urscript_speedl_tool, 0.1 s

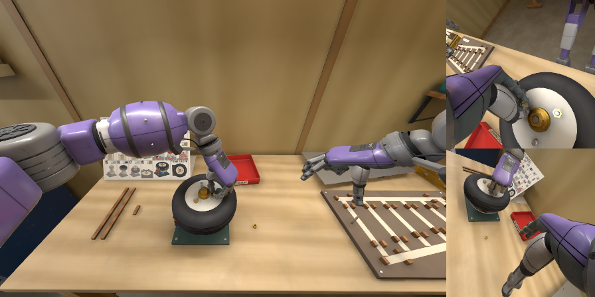R 266 289 252, 0 100 0, -71 0 71, 96, tips 15 -12 123, 23 106 124, 6 106 125, -10 40 66. L -21 363 301, -22 97 13, -85 -26 46, 3, tips 17 -35 124, 25 -56 126, 6 -50 124, -10 -41 59. Base. Head 0 34. Camera 1359, 0 56 83, 100 0 0

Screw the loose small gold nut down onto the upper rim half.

speedl(in_tool([0.000, 0.000, 0.000, 0.00, 0.00, 0.00]), a=5) # right
rq_move(0) # right
set_thumb([0.000, 0.000, 0.000]) # right
set_index([0.000, 0.000, 0.000]) # right
set_middle([0.000, 0.000, 0.000]) # right
set_ring([0.000, 0.000, 0.000]) # right
speedl(in_tool([-0.002, 0.004, 0.001, 0.01, -0.53, 1.96]), a=5) # left
rq_move(255) # left
set_thumb([0.000, 0.000, 0.000]) # left
set_index([0.000, 0.000, 0.000]) # left
set_middle([0.000, 0.000, 0.000]) # left
set_ring([0.000, 0.000, 0.000]) # left
set_base([0.000, 0.000, 0.00])
set_head([0.00, 0.00])
